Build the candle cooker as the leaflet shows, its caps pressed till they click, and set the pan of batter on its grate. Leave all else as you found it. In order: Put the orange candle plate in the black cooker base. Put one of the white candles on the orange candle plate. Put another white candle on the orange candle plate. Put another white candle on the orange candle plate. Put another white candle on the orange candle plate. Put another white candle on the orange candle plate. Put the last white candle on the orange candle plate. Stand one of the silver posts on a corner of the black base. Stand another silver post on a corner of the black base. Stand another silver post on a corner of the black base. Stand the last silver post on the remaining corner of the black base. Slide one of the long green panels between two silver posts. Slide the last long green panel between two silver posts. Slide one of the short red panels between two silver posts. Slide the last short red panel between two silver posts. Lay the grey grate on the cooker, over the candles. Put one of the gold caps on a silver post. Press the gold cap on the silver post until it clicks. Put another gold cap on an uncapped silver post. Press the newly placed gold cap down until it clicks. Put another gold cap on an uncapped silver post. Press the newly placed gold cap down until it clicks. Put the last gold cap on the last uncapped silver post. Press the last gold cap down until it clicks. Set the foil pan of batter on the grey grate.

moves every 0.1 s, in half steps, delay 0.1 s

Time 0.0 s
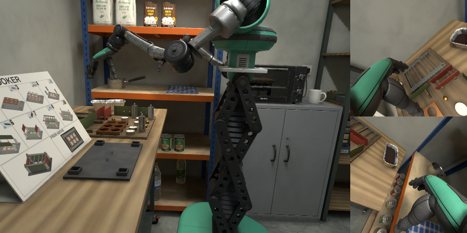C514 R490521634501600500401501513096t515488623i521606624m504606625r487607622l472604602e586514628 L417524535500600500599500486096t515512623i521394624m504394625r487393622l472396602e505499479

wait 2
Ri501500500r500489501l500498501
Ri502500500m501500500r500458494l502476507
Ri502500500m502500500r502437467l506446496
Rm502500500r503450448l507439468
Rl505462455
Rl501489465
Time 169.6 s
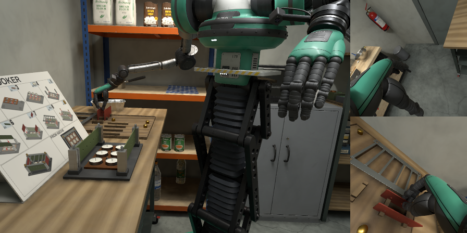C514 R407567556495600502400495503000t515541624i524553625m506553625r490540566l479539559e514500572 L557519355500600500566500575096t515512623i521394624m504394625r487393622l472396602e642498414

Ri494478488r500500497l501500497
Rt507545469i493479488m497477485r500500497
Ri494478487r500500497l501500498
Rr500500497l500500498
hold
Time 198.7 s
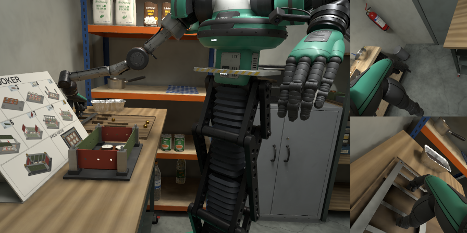C514 R380576540502600503500497600072t515503625i523589626m506591626r490540565l479539559e461502518 L557519355500600500566500575096t515512623i521394624m504394625r487393622l472396602e642498414

R499498506t500502500i500499500r500500501l500500501
R499498506t500508500i500497500m500496499r500500499l500500499
R499500506t501518500i500493500m500492499r500500497l501500497
Rt501522499i500491500m500491499l501501497
Rr500500497l501501497
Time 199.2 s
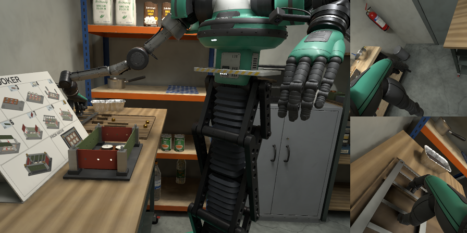C514 R380576541502600503500497600058t516512625i523585626m506585625r490540563l479539557e461502518 L557519355500600500566500575096t515512623i521394624m504394625r487393622l472396602e642498414

Rt500498499i500500499m500498500r500500503l500500503
Rt500507499i500495500m500494500r500500501l500500502
Rt501517498i499491500m500490499r499501498l500500499
Rt501522497i499490499m500489498r500500497
Rt501524496i499488499m500487498r500500497
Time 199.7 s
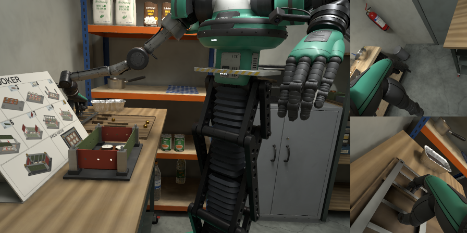C514 R380576541502600503500497600057t516512625i523584626m506584625r490540562l479540556e461502518 L557519355500600500566500575096t515512623i521394624m504394625r487393622l472396602e642498414

Rr500500497l500501498
Rl501501498
Rr500501497l500501498
hold
R500494500r500501498l500500498
R500474500
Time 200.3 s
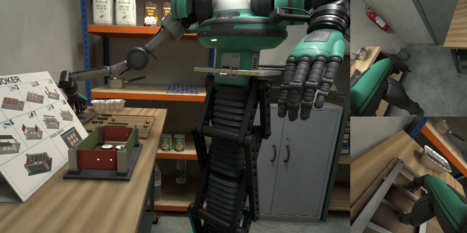C514 R380576541502600503500497600057t516512625i523584625m506584625r490541558l478541553e461502518 L557519355500600500566500575096t515512623i521394624m504394625r487393622l472396602e642498414

R502448500500498500500
R513424496500492500500r499501499l500501499
R528408490500486500500
R545414484500474500500
R559430478500466500500e578548535
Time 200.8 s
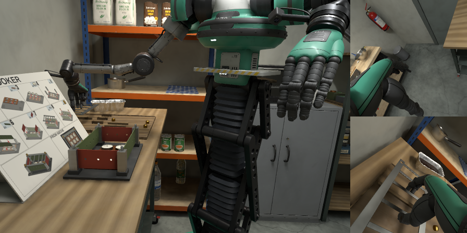C514 R384559539501600503492497600057t516512625i523584625m506583625r490542556l478542551e473511522 L557519355500600500566500575096t515512623i521394624m504394625r487393622l472396602e642498414

R566452474500462500500e580542537
R562466474500460500500e576532534
R560478474500460500500e574524532
R560484474500460500500e574518532
R562490472498462500500e574514534
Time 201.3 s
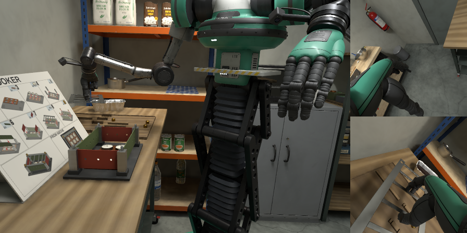C514 R400549532500600503457497590057t516512625i523584625m506583625r490542556l478542551e494520532 L557519355500600500566500575096t515512623i521394624m504394625r487393622l472396602e642498414

R562492472498462500500e572508538
R560494474500462500500e563496557
R560496474500462500500e560488564
R560498474500460498500e556482562
R558498473500460498500e550472567
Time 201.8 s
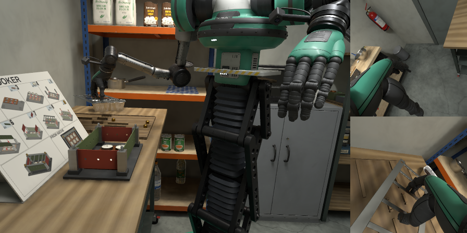C514 R417548525500600503428498570057t516512625i523584625m506583625r490542556l478542551e511518546 L557519355500600500566500575096t515512623i521394624m504394625r487393622l472396602e642498414

R555498469498462500500e544470562
R553498467498462500500e544472548
R549498466500462500500e541476538
R545498464500460500500e536474535
R543498463498460498500e528472534
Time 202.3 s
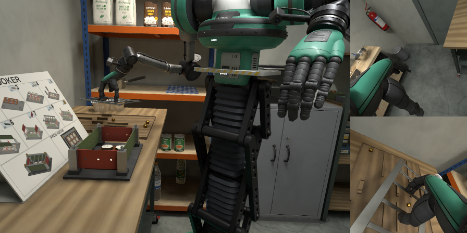C514 R431548517499600502408498539057t516512625i523584625m506583625r490542556l478542551e522511559 L557519355500600500566500575096t515512623i521394624m504394625r487393622l472396602e642498414

R541498461498462498500e520472531
R538498459500462500500e519480523
R534498456500460500500e516484516
R530498454498460500500
R528496453498462500500
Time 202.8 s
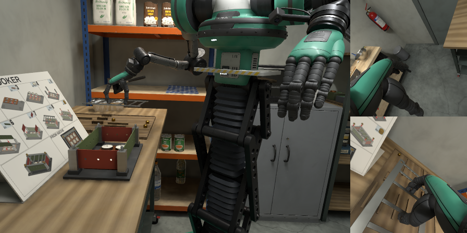C514 R442549506500600502400500503057t516512625i523584625m506583625r490542556l478542551e527505565 L557519355500600500566500575096t515512623i521394624m504394625r487393622l472396602e642498414

R527498451500462500500
R523498449500462500500
R519498446498462498500m499487497r500501499
R518498444498460500500
R516498444500460500500
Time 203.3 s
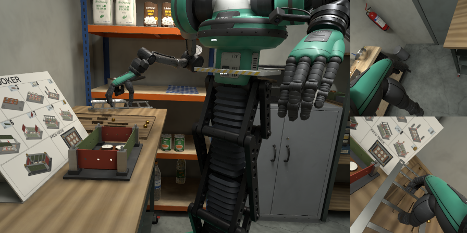C514 R448549492500600501405500468057t516512625i523584625m506583625r490543556l478542551e520503569 L557519355500600500566500575096t515512623i521394624m504394625r487393622l472396602e642498414

R512498441500462500500e441498506
R508496439498462500500e436500500
R506496438498460498500
R504498436500460498500
R503498432500462500500
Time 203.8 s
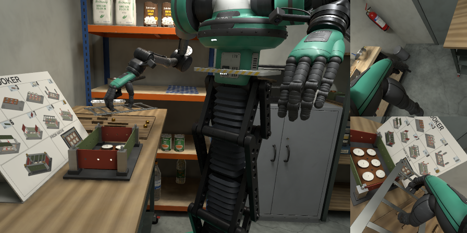C514 R451549475500600501423501436057t516512625i523583625m506583625r490543556l478542551e502503568 L557519355500600500566500575096t515512623i521394624m504394625r487393622l472396602e642498414

R501496432498462500500
R499496431498462500500
R499498431498462500500
R499498431498460500500
R499498431498460498500
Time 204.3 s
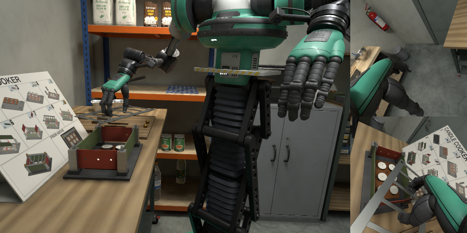C514 R451549457500600501451501413057t516512625i523583625m506583625r490543556l478542551e484505558 L557519355500600500566500575096t515512623i521394624m504394625r487393622l472396602e642498414

R501500430500462498500
R501502430498462500500
R501502430498460500500
R501506434498462500500
R502510438498466500500
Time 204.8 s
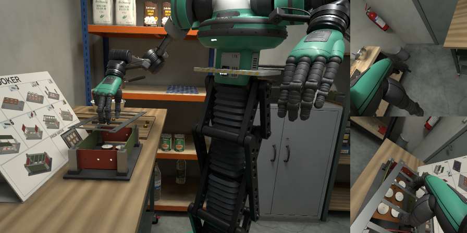C514 R451551439500600502485502401057t516512625i523583625m506583625r490543556l478542551e472506542 L557519355500600500566500575096t515512623i521394624m504394625r487393622l472396602e642498414

R502520456498476500500
R501526474498486500500
R501520490
R503504496498498500500
R502498500
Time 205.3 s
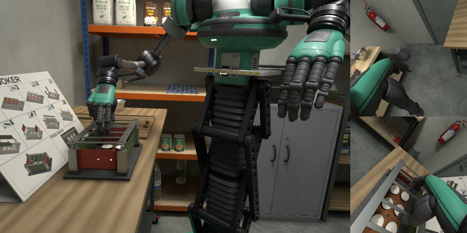C514 R451556430500600501501501400057t516512625i523583625m506583625r490543556l478542551e470507535 L557519355500600500566500575096t515512623i521394624m504394625r487393622l472396602e642498414

hold
hold
hold
R500498502
R501500504499500504500
R501504506
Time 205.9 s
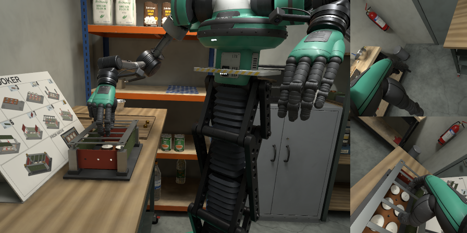C514 R452557430499600500501500400057t516512625i523583625m506583625r490543556l478542551e471507535 L557519355500600500566500575096t515512623i521394624m504394625r487393622l472396602e642498414

R501508504
R500510502500500502500
R502510500
R500508500
R500508500
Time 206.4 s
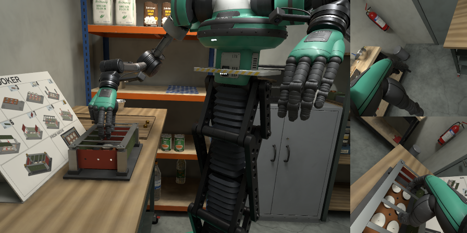C514 R452560431498600500501500400057t516512625i523583625m506583625r490543556l478542551e471508536 L557519355500600500566500575096t515512623i521394624m504394625r487393622l472396602e642498414

R500506500
R502504500
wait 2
R500498500t500521497i500489499m500488497
Rt500509499i500495500m500494499
Rt500499500i500501500m500501500
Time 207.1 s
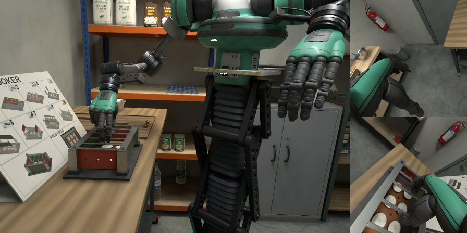C514 R452561431498600500501500400057t516511625i524583625m506583625r490543556l478542551e472508536 L557519355500600500566500575096t515512623i521394624m504394625r487393622l472396602e642498414

hold
Rt500499500i500502500m500502500
Rt500499500i500502500m500502500
Rt500497500i500504500m500504500
Rt500494500i500505500m500505500r500498504l501498502
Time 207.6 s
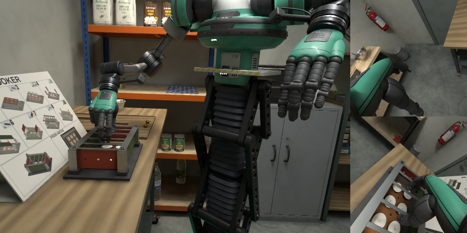C514 R452561431498600500501500400064t516508625i524587626m506587625r490543556l478542551e472508536 L557519355500600500566500575096t515512623i521394624m504394625r487393622l472396602e642498414

Rr500499504l500499503
Rr500498507l501498506
hold
Rr500500504l500500503
Rr500500502l500500502
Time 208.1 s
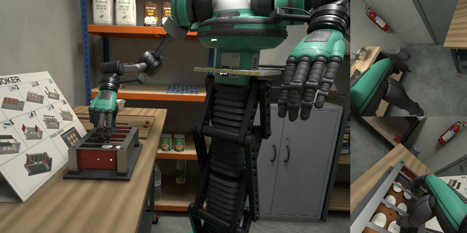C514 R452561431498600500501500400072t515503625i524590626m506590625r490541564l478540558e472508536 L557519355500600500566500575096t515512623i521394624m504394625r487393622l472396602e642498414

Rr500500502l500500502
hold
Rm500499500r500500501
R499484504t500506500i500494500m500493500
R499462510500502500500t500511500i500489500m500488500
R491458537500510500500t499511500i500489500m500488500
R484468573500520500500t499510500i500489500m500488500
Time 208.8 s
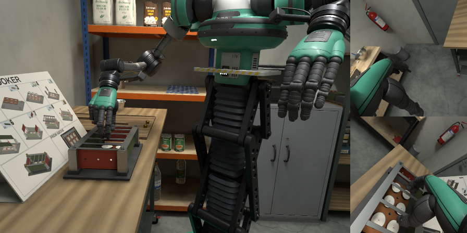C514 R451556433497600500500500400057t515510625i524582626m506581625r490541566l478539559e471506540 L557519355500600500566500575096t515512623i521394624m504394625r487393622l472396602e642498414

R479482598500526500500t500509500i500488500m500489500e516466591
R478490606500528498500t500509500i500495500m500495500e524460596
R478494608502528498500t500504500i500494500m500496500e528452592
R477498610502528500500t501507498i500495499m500495499e537450588
R475500610502528500500t500501500i500498500m500499500e550456581
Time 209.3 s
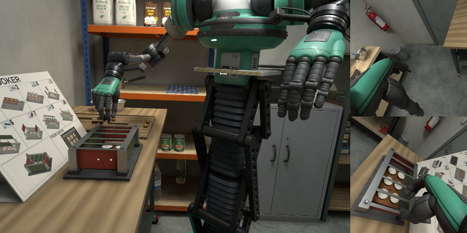C514 R446552459498600500476500403033t515522625i524570626m506569625r490541566l478539559e477494564 L557519355500600500566500575096t515512623i521394624m504394625r487393622l472396602e642498414

R475502610502530500500t500506499i500497499m500498499
R475502610502530500500t501519495i499490498m500492497r500500498l501500498
R475500610502528500500t499500500i500501500m500501500r500500501l501500500
R475500610500528500500t500495501i500504501e584482537
R473502611500530500500e601508517
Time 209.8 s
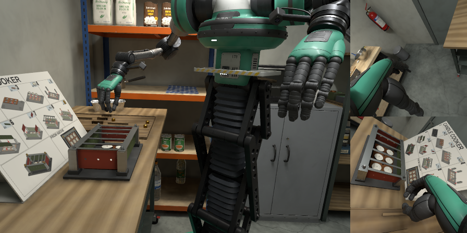C514 R439551488498600501452500413018t515532623i523565625m506565624r490540565l479539559e497487580 L557519355500600500566500575096t515512623i521394624m504394625r487393622l472396602e642498414

R473502611502530498500t500496501e609530496
R475502610502530498500e606542480
R477506610502530500500e593544466
R478512608502528500500e576542462
R478520606500528498500e550524474
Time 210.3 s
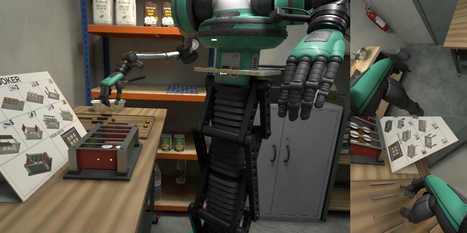C514 R432552517499600501429500429028t515525624i523568625m506569625r490541566l479539559e522496575 L557519355500600500566500575096t515512623i521394624m504394625r487393622l472396602e642498414

R478532602500528498500
R478548590502524500500
R483562570502518500500
R490564545500512500500
R495556522500506500500
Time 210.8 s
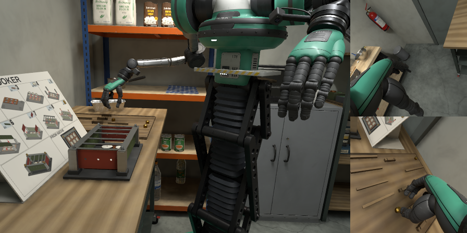C514 R427564541500600502416501445028t515525624i523568625m506569625r490541566l479539559e526499572 L557519355500600500566500575096t515512623i521394624m504394625r487393622l472396602e642498414

R497536506
R500514500502502500500
hold
hold
R498512500500498502500
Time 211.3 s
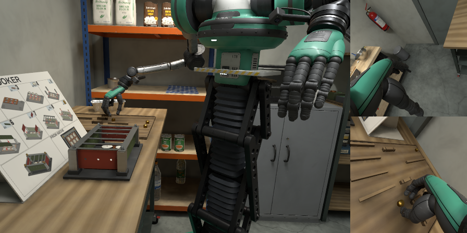C514 R427570542500600502415501447028t515525624i523568625m506569625r490541566l479539559e525500571 L557519355500600500566500575096t515512623i521394624m504394625r487393622l472396602e642498414

R498526500
R498530500
R498526500
R500516498
hold
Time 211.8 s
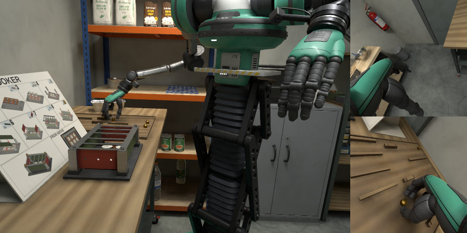C514 R426576542499600502415501447028t515525624i523568625m506569625r490541566l479539559e524502570 L557519355500600500566500575096t515512623i521394624m504394625r487393622l472396602e642498414

R500500500
Rt500503500i500497500m500498501
Rt500506500i500495500m500496501
Ri500495500m500495500
Rt500505500i500495500m500494500
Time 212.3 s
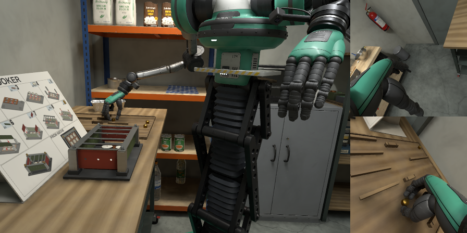C514 R426576542499600502415500447020t515530624i523564625m506565626r490541566l479539559e524502570 L557519355500600500566500575096t515512623i521394624m504394625r487393622l472396602e642498414

Rt500504500i500495500m500494500
Rt500504500i500495500m500495500
Rt500502500m500494500
Rt500499500i500500499m500494500
Rt501507498i499496499m500497499r500500499
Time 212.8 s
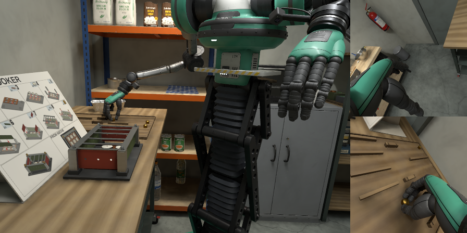C514 R426576542499600502415500447013t515531625i524560626m506558626r490541566l479539559e524502570 L557519355500600500566500575096t515512623i521394624m504394625r487393622l472396602e642498414

Rt501515496i499494498m500497497r500500497l500500498
Rt501515495m500497497
Rt501514496i499493498m500495497r500500497l501500497
Rm500494497r500500497
Ri499492497r500500497l501501498
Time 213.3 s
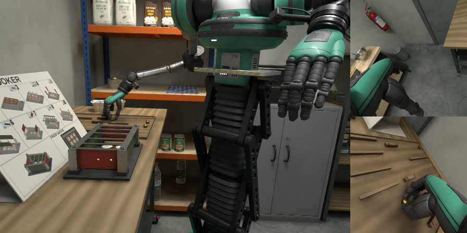C514 R426576542499600502415500447010t515534624i524559626m506558625r490540562l479539556e524502570 L557519355500600500566500575096t515512623i521394624m504394625r487393622l472396602e642498414

Rt501512496r500500497l500500498
R500496500
R500476500i498493498r500501497l500500498
R502452498
R506432485500498500500r500501497l500501498
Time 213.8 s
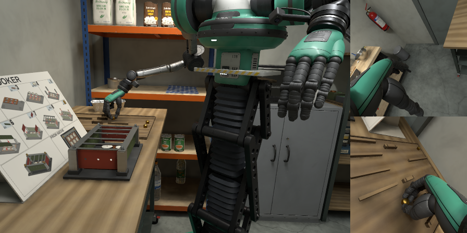C514 R426571542499600502415500447010t515534624i524559626m506558625r490541558l479540553e525500571 L557519355500600500566500575096t515512623i521394624m504394625r487393622l472396602e642498414

R510420467500496500500
R518424444500494500500t502514496i498492497r500501498l500501498
R522436422500492500500t502515495i498491497m500493497
R526456409500490498500t502517495i498490497r499501499l500501499
R529472403498488498500t502518494m500492497r499501499
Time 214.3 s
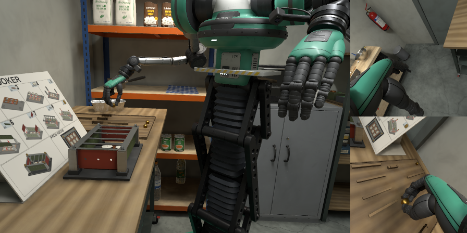C514 R431554525499600502419500442010t515534624i524559626m506558625r490542556l478541551e527499572 L557519355500600500566500575096t515512623i521394624m504394625r487393622l472396602e642498414

R530484399498488500500m499492497
R530490397500488500500i498490496r500501500
R530496397500490500500t502515495i498491496m499493497e486534466
R530498397498490500500t502512496i499492497m500495498e485536462
R532498395498488500500e481534459
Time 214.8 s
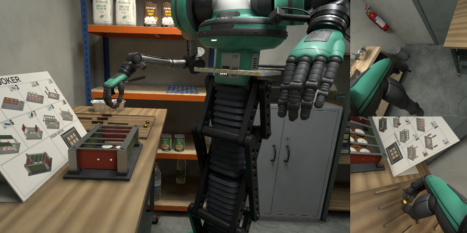C514 R440552498499600501425500433010t515534624i524559625m506558625r490543556l478542551e524506564 L557519355500600500566500575096t515512623i521394624m504394625r487393622l472396602e642498414

R532498395500488500500
R530498397500488500500
R530500397498488500500t502514496
R530500397498490500500
R530498397498490500500
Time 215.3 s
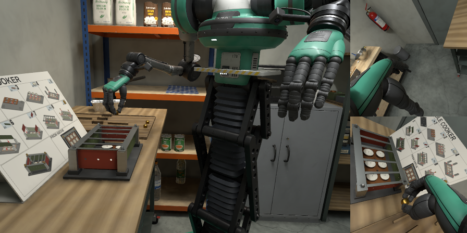C514 R448552470499600501433500426010t515534624i525559625m506558626r490543556l478542551e517515552 L557519355500600500566500575096t515512623i521394624m504394625r487393622l472396602e642498414

R530498395500488500500t502513496
R530498395500488500500e453522445
R530498395498488500500e451518445
R530498397498488500500t502516495i497490497m500493497e460516436
R532498395498488498500t502518494i497489496e454510435
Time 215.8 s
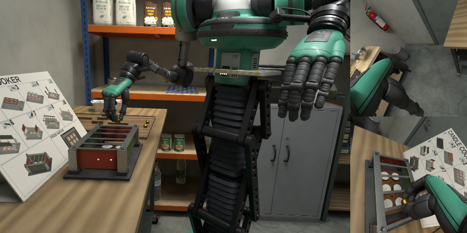C514 R457552441499600501442500419010t515534624i524559626m506558626r490543556l478542551e507522535 L557519355500600500566500575096t515512623i521394624m504394625r487393622l472396602e642498414

R532498395498490500500e452504433
R530498397498490500500e448498433
R532498397498488500500e457494428
R529498401498488500500e455490427
R528500409498490500500e454484433
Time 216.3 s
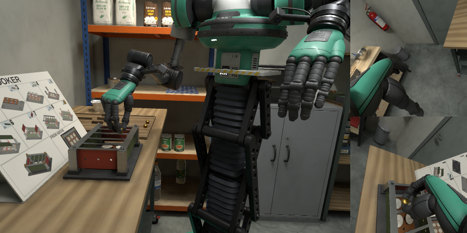C514 R466551414499600501450500413009t515534624i524559626m506558626r490543556l478542551e494521515 L557519355500600500566500575096t515512623i521394624m504394625r487393622l472396602e642498414

R519506434498494498500e462484455
R511510459498496498500e481490473
R506510483
R503504496
hold
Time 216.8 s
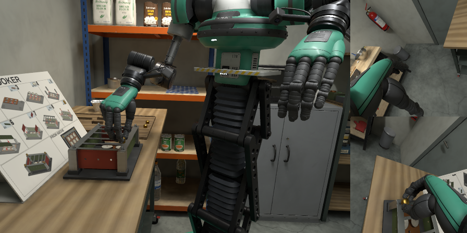C514 R469553403499600500453500412009t515534624i524559626m506558626r490543556l478542551e489519508 L557519355500600500566500575096t515512623i521394624m504394625r487393622l472396602e642498414

hold
hold
R498504500
R498508498
R500512498
R500510498502500502500
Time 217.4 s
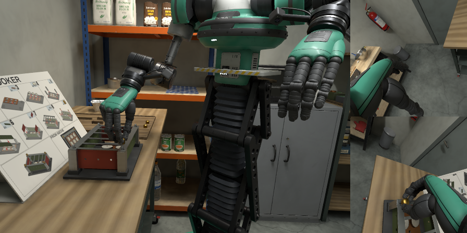C514 R468555403499600500453500412009t515534624i524559626m506558626r490543556l478542551e490519508 L557519355500600500566500575096t515512623i521394624m504394625r487393622l472396602e642498414

R500510500
R500510500500500500500
R500510500
R500506500
R500502500
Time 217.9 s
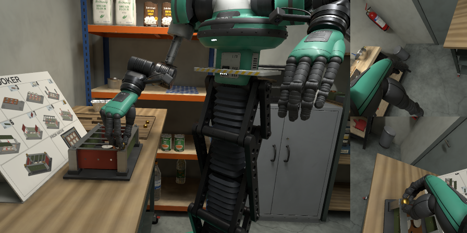C514 R468558403499600501453500412009t515534624i524559626m506558626r490543556l478542551e490519508 L557519355500600500566500575096t515512623i521394624m504394625r487393622l472396602e642498414

hold
hold
Rt502509497i499494498m500496498
Rt500501500i500499500m500499500
Rt500499500i500501500m500501500
Rt500499500i500502500m500502500
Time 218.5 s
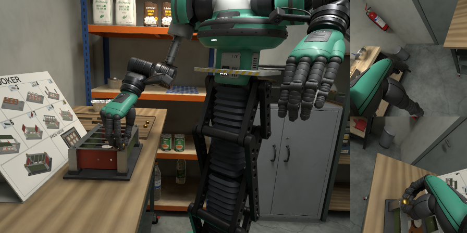C514 R468558403499600501453500412012t515532625i524559626m506558626r490543556l478542551e490519508 L557519355500600500566500575096t515512623i521394624m504394625r487393622l472396602e642498414

Rt500499500i500502500m500503500
Rt500498500i500503500m500503500
Rt500493500i500508500m500509500r500498504l500499503
Rt500494500m500507500r500499503
Ri500504500r500498507l501498506
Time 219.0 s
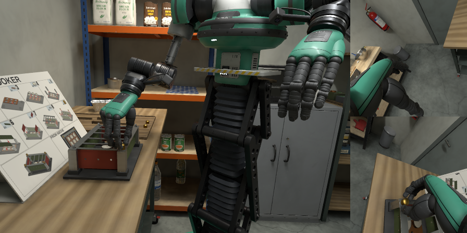C514 R468558403499600501453500412023t515527625i524566626m506566626r490542558l478541552e490519508 L557519355500600500566500575096t515512623i521394624m504394625r487393622l472396602e642498414

Rl501499504
Rr500500504l500500503
Rr500500502l500500502
Rr500500502
hold
Rl501500501
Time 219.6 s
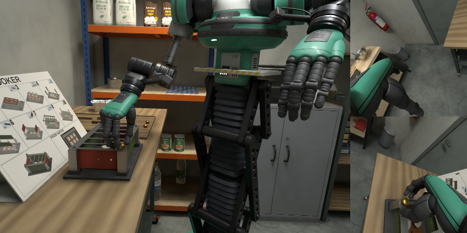C514 R468558403499600501453500412028t515525625i524568626m506568626r490541565l479540559e490519508 L557519355500600500566500575096t515512623i521394624m504394625r487393622l472396602e642498414

Rr500500501
hold
R500494500
R500486500l500499501
R497480496e486494496
R491480489e471486490
R484486482e468484484
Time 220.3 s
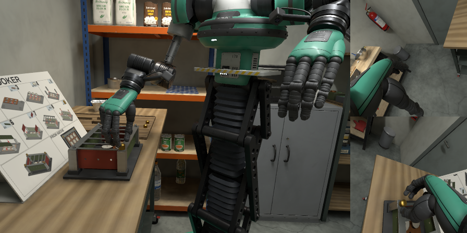C514 R468554402498600501453500412028t515525625i524568626m506568626r490541566l479539560e487517507 L557519355500600500566500575096t515512623i521394624m504394625r487393622l472396602e642498414

R483492478
R485500480
R492504487
R499506496
hold
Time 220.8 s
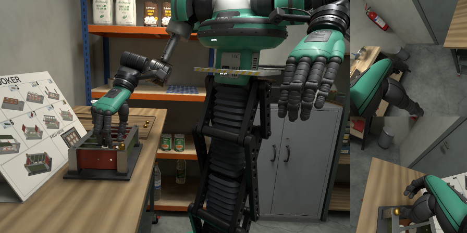C514 R464554398499600501453500412028t515525625i524568626m506568626r490541566l479539560e484516503 L557519355500600500566500575096t515512623i521394624m504394625r487393622l472396602e642498414

R500500500
hold
hold
R500504500
R500510500
R500514500500500498500
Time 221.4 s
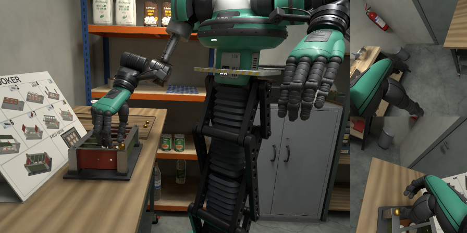C514 R464555398499600500453500412028t515525625i524568626m506568626r490541566l479539560e485516503 L557519355500600500566500575096t515512623i521394624m504394625r487393622l472396602e642498414

R500520502
R500524502t501501500
R498528502
R498530502
R498532502t502501500
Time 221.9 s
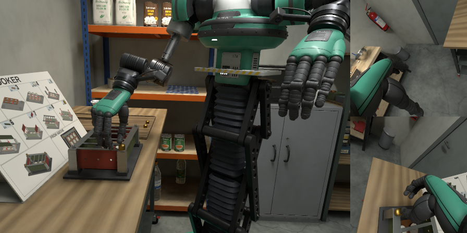C514 R465555397500600500454500411029t514524624i524568626m506568626r490541566l479539560e485515502 L558519356500600500566500575096t515512623i521394624m504394625r487393622l472396602e642498414

hold
R497534504
Rt503502500
R497534504t503502501
hold
Rt503503501
Rt504503501
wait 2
R496488514
R495478536500504502500
